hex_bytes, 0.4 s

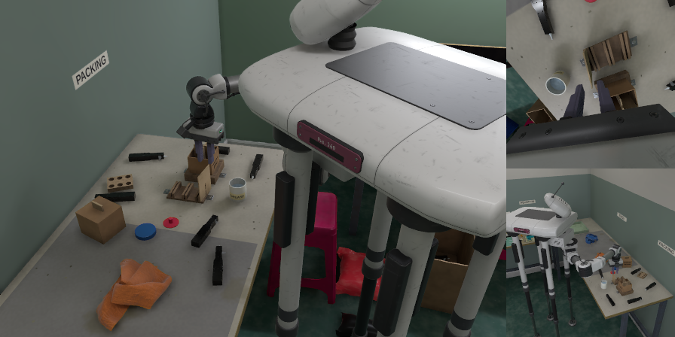R -156 780 1169, 0 100 0, -93 0 38, 24. Base. Camera 915, -1 57 82, 100 2 0

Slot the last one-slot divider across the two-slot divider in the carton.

8017FF8B4800800800C7C800800800
